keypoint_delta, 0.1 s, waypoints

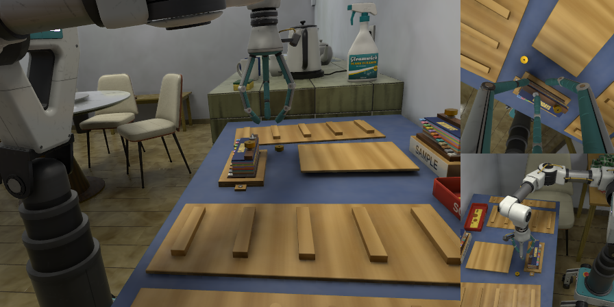R 75 176 765, -1 100 0, -9 -1 -100, 41, tips 0 -27 199, 23 14 199, -23 13 199. Camera 1084, -3 32 95, 100 8 0

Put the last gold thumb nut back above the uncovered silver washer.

R533525560465500487537501514t500502500i499499500m501499500
